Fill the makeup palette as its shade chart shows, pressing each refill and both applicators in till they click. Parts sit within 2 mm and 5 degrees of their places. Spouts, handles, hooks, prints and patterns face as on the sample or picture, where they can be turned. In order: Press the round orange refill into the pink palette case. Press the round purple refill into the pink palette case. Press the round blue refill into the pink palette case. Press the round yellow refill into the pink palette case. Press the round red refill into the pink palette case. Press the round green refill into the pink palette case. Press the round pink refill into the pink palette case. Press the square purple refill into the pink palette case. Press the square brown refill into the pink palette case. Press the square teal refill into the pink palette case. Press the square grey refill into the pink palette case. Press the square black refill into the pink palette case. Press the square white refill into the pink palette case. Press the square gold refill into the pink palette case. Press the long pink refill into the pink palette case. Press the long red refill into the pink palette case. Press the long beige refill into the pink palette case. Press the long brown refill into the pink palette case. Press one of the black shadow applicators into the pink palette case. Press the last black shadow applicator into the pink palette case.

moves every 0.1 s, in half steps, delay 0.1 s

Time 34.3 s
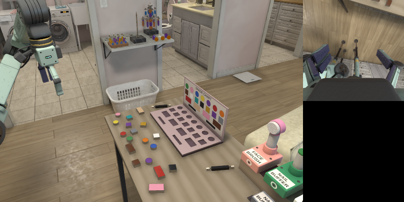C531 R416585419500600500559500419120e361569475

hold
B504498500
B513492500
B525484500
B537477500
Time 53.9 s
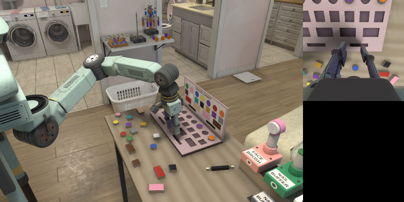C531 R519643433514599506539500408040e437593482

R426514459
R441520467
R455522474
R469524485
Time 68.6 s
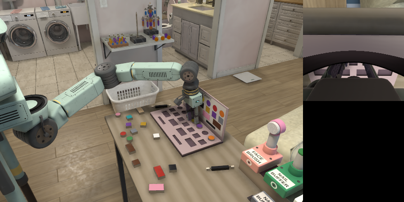C531 R547652461515599506539500408026e450602476

hold
hold
R500496502
R500482502
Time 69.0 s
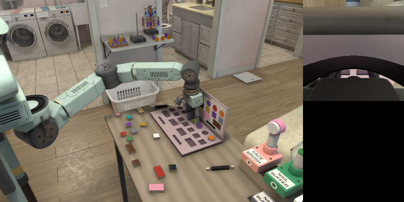C531 R547652461513599505538500408034e450602475

R498466500500498500500
R486460497500490500500
R472464493500484500503
R450478490500476500500
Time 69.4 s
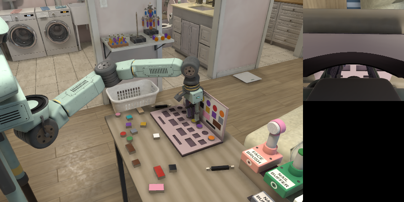C531 R546646460513599506541500409034e450599475

R429492485500470500500
R413500482500468500500
R403500478500468502500
R397500478500468502500
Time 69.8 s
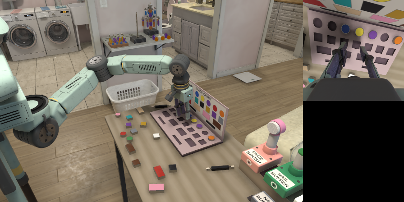C531 R532643458513599509559500419037e439594481

R395500478498468502500
R395502476498468502500
R399502476498468502500
R397500476500468502500
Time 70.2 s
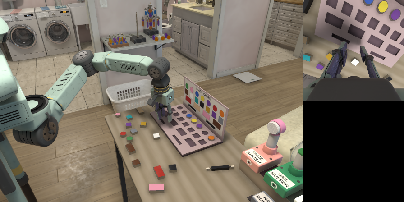C531 R510643453510599511576500435037e423590486

R395500478500466502500
R395502478498466502500
R399504478498468502500e434504511
R405510480498468502500e447526514
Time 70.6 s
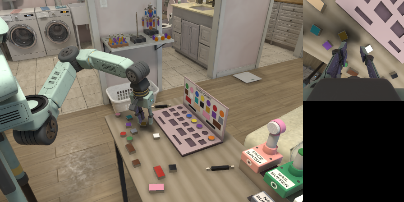C531 R488643448508599514589499455037e408586489

R415516482498468502500e452520510
R431520485498470502500e460504502
R447522486500472502500e468498501
R466524491500478502500e482500501
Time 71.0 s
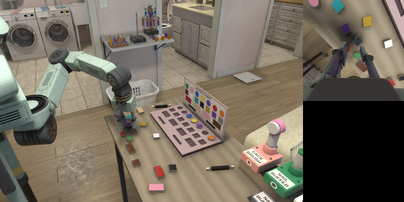C531 R471646444504599515597499476037e396589491

R478522495500486502500
R490514498
R498504500498498500500
hold
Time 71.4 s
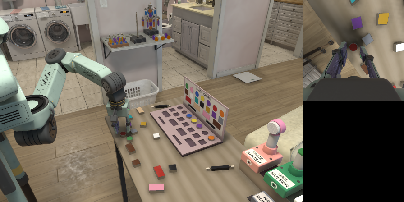C531 R465650443502599515599500487037e394589491

hold
R500510500
R500520500
R502522500
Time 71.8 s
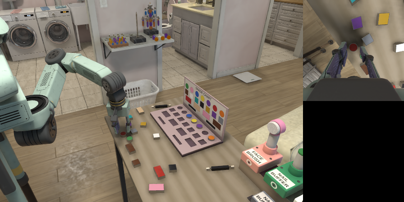C531 R465651443502599514599500488037e393590491

R502516500500500500477
R500510500
hold
hold
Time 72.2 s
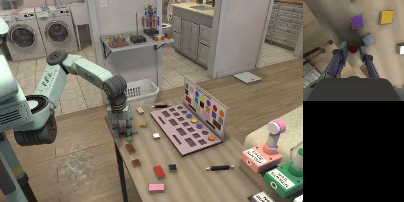C531 R465655443502599514599500488032e394591491

R500500500
hold
hold
hold
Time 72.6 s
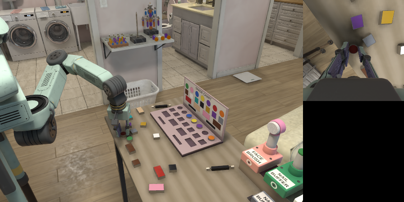C531 R465655443502599514599500488026e394591491

hold
R500482500
R502466500
R514456499500506500500
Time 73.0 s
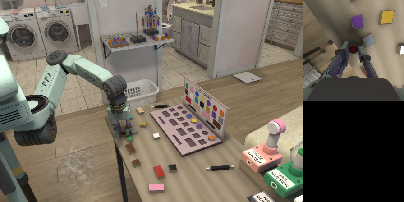C531 R466654443502599514599500488025e394591491

R530458499500516500500
R550464498500522500500
R568474497502526500500
R586486496502528500500
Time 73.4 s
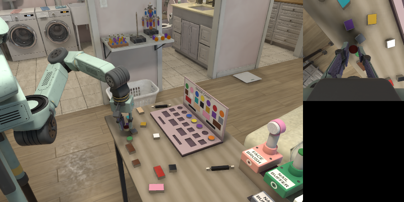C531 R471645443503599514598500478025e398589490

R594496498500530500500
R598500498500530498500
R602502498500530498500
R600502496500528498500
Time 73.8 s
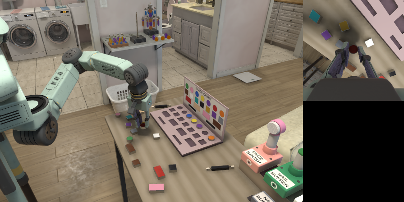C531 R491643442505599513591501458025e415589488

R600500496500528498500
R600500498500528498500
R600502498500530498500
R602502498502530498500
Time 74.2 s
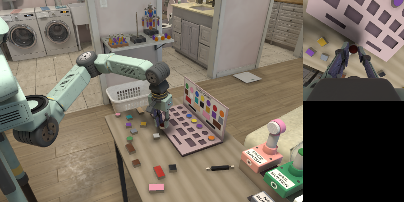C531 R512643442508599511580501440025e432592484

R602500496502530496500
R600500496500528496500
R600500498500530498500
R592506498500528498500
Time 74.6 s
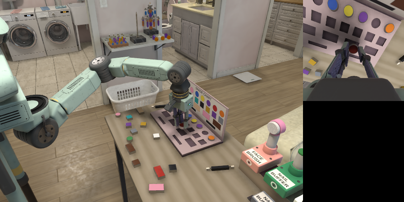C531 R533643441511599509565500424025e447595476

R584510496500528498500
R568514497502528498500
R552520500502526498500
R532524501500518498500
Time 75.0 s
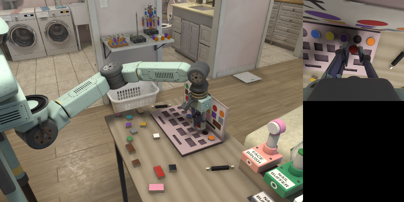C531 R551645440512599507548500412025e459598466

R520524501500512498500
R510514500500506498500
hold
R500500500
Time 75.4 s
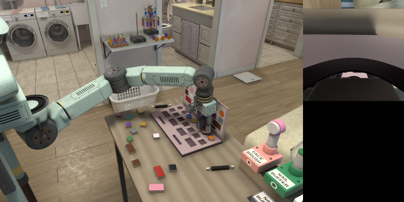C531 R556649440513599506539500408025e462601464

hold
R500502500
R498504500
R498508500
R498510500
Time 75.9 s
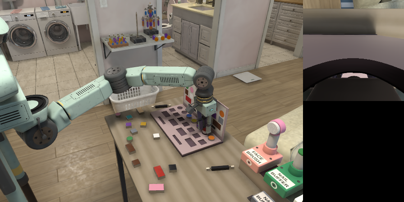C531 R556649440514599506539500408025e462601464

R500510500
R500510500
R500512500
R500516500
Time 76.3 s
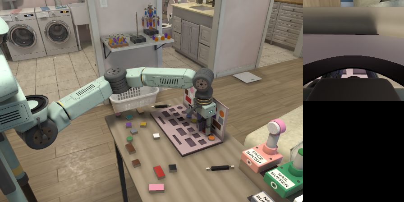C531 R555651440513599506539500408025e462602464

R500526500
R500534500
R500542500
R500544500
